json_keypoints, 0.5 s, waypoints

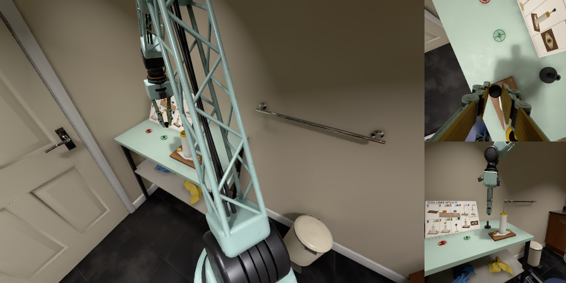R 675 -404 230, 2 -1 -100, -48 -88 0, 26. Camera 25 137 740, 41 -66 -63, -85 -53 0
{"arm": {"points": [673.1, -403.0, 349.5, 686.4, -384.0, 229.5, 664.2, -424.2, 229.5]}}

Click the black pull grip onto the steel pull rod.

{"arm": {"points": [584.3, -409.9, 432.2, 589.5, -401.7, 312.2, 579.6, -419.1, 312.2]}}
